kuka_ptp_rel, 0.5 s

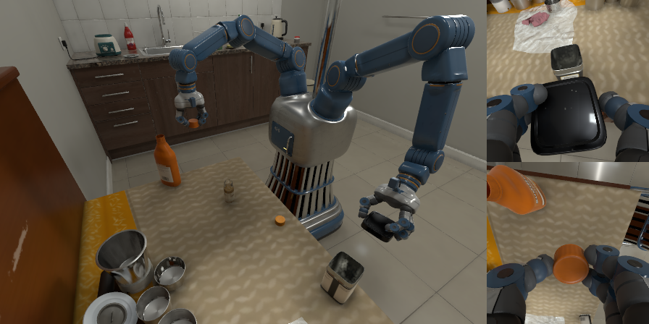R joints -14 62 5 54 -25 72 -157, 608 -20 318, 0 0 -100, -100 -6 0, 29, tips 0 -26 115, 15 26 117, -15 26 117. L joints 74 36 -7 112 103 48 -83, 276 599 188, 77 16 -61, 12 -99 -11, 64, tips 0 45 116, 15 -31 116, -15 -51 117. Torso joints 81. Camera 802 795 681, -37 -73 -57, -89 46 -1

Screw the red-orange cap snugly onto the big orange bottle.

R: PTP_REL {A1 -0.01, A2 0.09, A3 0.01, A4 -0.29, A5 0.01, A6 0.19, A7 -0.07}
R: GRIP(14.3)
L: PTP_REL {A1 -6.71, A2 3.73, A3 2.31, A4 -7.65, A5 3.57, A6 -7.04, A7 2.76}
L: GRIP(48.6)
